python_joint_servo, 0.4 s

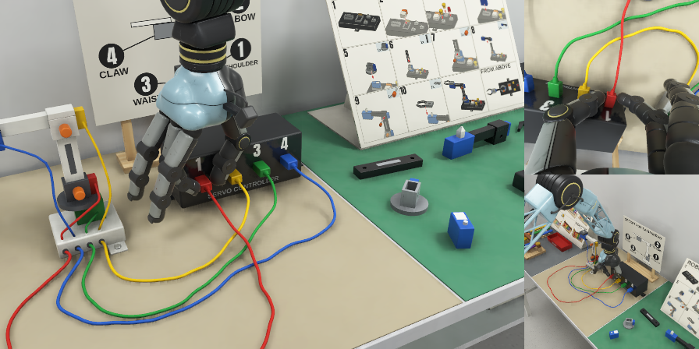R joints 22 52 12 94 -17 30 -80, 775 -169 61, 9 0 -100, 18 98 2, 20, tips 0 -24 175, 30 95 177, 0 20 178, -30 95 176. Torso joints 582. Camera 241 288 465, 59 -64 -50, -74 -67 -2
arm.servo_j([0.392, 0.915, 0.214, 1.649, -0.298, 0.521, -1.402])
arm.gripper.move(0.020)
arm.move_thumb(0.000, -0.024, 0.175)
arm.move_index(0.030, 0.095, 0.177)
arm.move_middle(0.000, 0.020, 0.178)
arm.move_ring(-0.030, 0.095, 0.176)
torso.move(0.582)

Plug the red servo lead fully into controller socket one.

arm.servo_j([0.386, 0.846, 0.199, 1.715, -0.287, 0.500, -1.360])
arm.gripper.move(0.025)
arm.move_thumb(0.000, -0.026, 0.175)
arm.move_index(0.030, 0.113, 0.167)
arm.move_middle(0.000, 0.024, 0.178)
arm.move_ring(-0.030, 0.116, 0.164)
